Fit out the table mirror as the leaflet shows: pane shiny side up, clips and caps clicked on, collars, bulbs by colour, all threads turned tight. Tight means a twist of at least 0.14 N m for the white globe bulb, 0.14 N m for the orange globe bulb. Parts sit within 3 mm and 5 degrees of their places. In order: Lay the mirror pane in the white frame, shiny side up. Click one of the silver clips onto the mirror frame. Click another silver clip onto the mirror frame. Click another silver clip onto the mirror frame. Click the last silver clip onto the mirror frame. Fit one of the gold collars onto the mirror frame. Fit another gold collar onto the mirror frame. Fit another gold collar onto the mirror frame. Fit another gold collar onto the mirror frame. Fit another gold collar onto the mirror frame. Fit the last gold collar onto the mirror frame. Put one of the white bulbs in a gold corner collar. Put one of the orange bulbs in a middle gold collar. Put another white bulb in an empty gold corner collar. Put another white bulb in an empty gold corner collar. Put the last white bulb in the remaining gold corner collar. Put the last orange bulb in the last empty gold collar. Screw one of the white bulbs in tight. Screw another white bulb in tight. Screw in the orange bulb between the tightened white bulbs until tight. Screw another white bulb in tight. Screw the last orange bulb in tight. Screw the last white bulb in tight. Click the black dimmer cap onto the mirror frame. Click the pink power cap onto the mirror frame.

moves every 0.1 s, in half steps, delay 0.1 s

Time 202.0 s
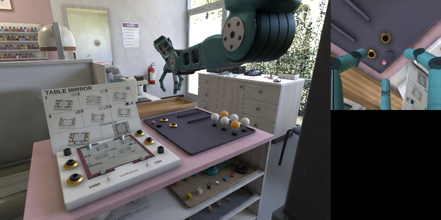C517 R508552504500600500426500433075t500454652i540523653m460523653e517512432

R500552500e501550498
R500548500e500548500
R500546500e500548500
R500550500e500548500
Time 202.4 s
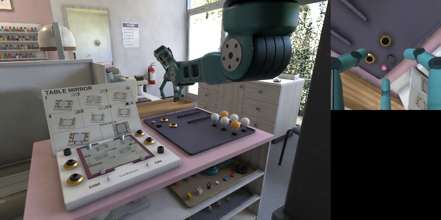C517 R508565504500600500426500433075t500454652i540523653m460523653e517525432

R500546500e500546500
R500544500e500544500
R498542499e500544500
R500542500e500544500
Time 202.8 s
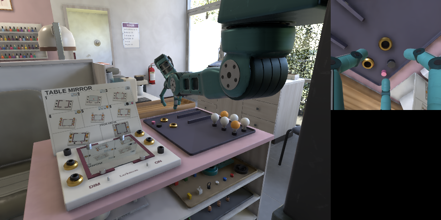C517 R508574504500600500426500433075t500454652i540523653m460523653e517534432

R500542500e500544500
R500544500e500544500
R500544500e500544500
R500540500e500544500
